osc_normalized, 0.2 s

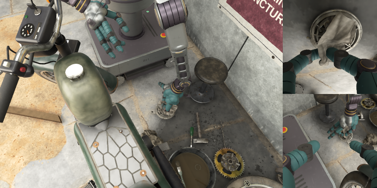R 151 309 563, -63 39 -67, 53 85 0, 77, tips 0 -41 232, 37 149 218, 0 65 235, -37 149 218. L -3 587 70, 24 -12 -96, 43 90 -1, 0, tips 0 4 225, 37 -164 207, 0 -24 227, -37 -165 206. Camera 367 1139 1347, -17 -47 -86, -92 39 -3

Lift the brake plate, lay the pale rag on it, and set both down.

[0.000, 0.000, 0.000, 0.000, 0.000, 0.000, 0.23, 0.000, 0.000, 0.000, 0.000, 0.000, 0.000, 0.000, 0.000, 0.000, 0.000, 0.000, 0.000, -0.001, -0.009, -0.022, 0.008, 0.001, -0.020, 1.00, 0.000, 0.000, 0.000, 0.000, 0.000, 0.000, 0.000, 0.000, 0.000, 0.000, 0.000, 0.000]
